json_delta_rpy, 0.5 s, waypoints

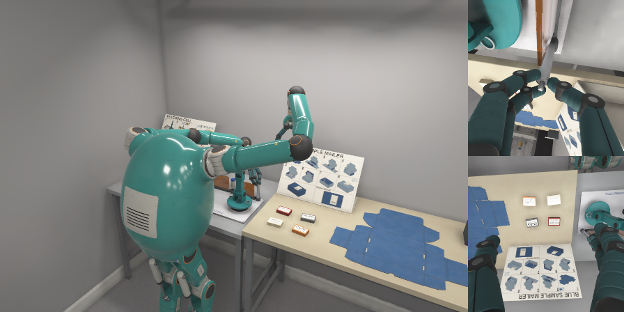R 306 -426 447, -1 1 -100, 0 100 1, 126, tips 0 -75 146, 12 74 147, -12 74 147. L 503 -185 115, -12 -45 -88, 99 1 -14, 4, tips 0 10 145, 12 -15 147, -12 -7 145. Base. Camera -992 -867 985, 80 45 -40, 49 -87 1

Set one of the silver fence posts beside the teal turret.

{"right": {"position": {"x": -0.1, "y": -0.1, "z": -0.5}, "rotation": {"roll": -0.5, "pitch": -0.4, "yaw": -0.1}, "index": {"index_x": 0.0, "index_y": -0.1, "index_z": 0.0}, "middle": {"middle_x": 0.0, "middle_y": -0.1, "middle_z": 0.0}}, "left": {"position": {"x": 0.1, "y": -0.1, "z": -2.5}, "rotation": {"roll": -0.2, "pitch": 0.1, "yaw": 0.0}, "grip": 0.00, "thumb": {"thumb_x": 0.0, "thumb_y": -0.9, "thumb_z": -0.4}, "index": {"index_x": 0.0, "index_y": 0.6, "index_z": -0.6}, "middle": {"middle_x": 0.0, "middle_y": 0.6, "middle_z": -0.7}}, "base": {"forward": -0.3, "left": 0.2, "turn_left": 0.0}}
